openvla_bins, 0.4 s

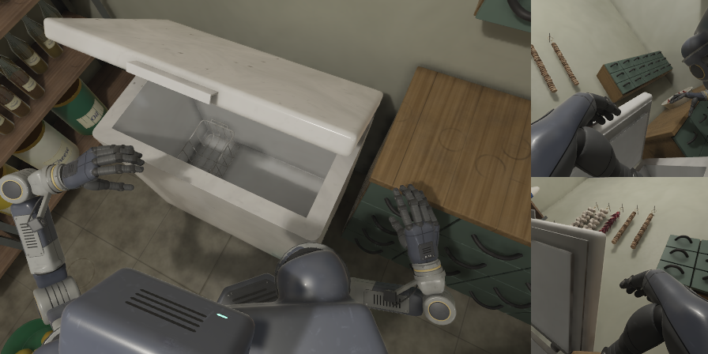R 317 73 799, -21 -71 67, -16 -65 -74, 96, tips 15 -12 123, 21 106 124, 4 106 125, -13 107 122, -28 101 104. L -301 1 745, 85 10 52, -50 46 73, 86, tips 15 4 125, 21 -97 125, 4 -98 125, -12 -98 122, -28 -98 106. Camera 1774, -9 -39 -92

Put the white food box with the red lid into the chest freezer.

done
